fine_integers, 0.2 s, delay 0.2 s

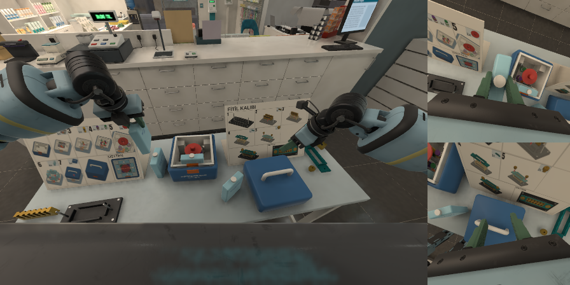R 455 -282 219, 28 24 -93, 65 -76 0, 50. L 471 266 305, 37 7 -93, 22 -97 2, 30. Base. Head 0 47. Camera 94 -1 621, 68 0 -73, 0 -100 0
45505,-28239,21932,-27752,-10328,-5303,4962,47119,26634,30479,-30415,-3498,-5876,2977,0,0,0,-2,8205

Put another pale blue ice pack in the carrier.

45425,-28175,21939,-27758,-10339,-5293,4962,47020,26717,30594,-30418,-3504,-5921,1863,1042,-2499,-1591,-1,8204
